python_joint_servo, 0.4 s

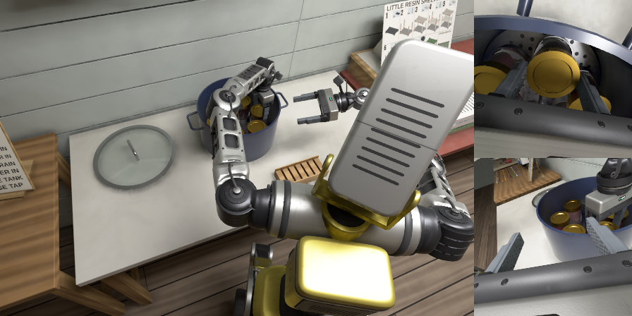R joints 63 20 -57 74 -55 62 -67, 494 71 247, -16 96 -24, 99 17 1, 96. L joints 92 20 -108 45 -76 79 -33, 606 208 113, 1 -1 -100, -83 -56 0, 72. Torso joints 352. Base. Camera -234 186 931, 58 8 -81, 15 -99 2
right.servo_j([1.093, 0.348, -0.992, 1.295, -0.967, 1.088, -1.175])
right.gripper.move(0.096)
left.servo_j([1.608, 0.345, -1.887, 0.782, -1.320, 1.375, -0.568])
left.gripper.move(0.072)
torso.move(0.352)
base.move(0.000, 0.000, 0.000)

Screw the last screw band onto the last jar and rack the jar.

left.servo_j([1.606, 0.343, -1.888, 0.778, -1.321, 1.374, -0.569])
left.gripper.move(0.084)
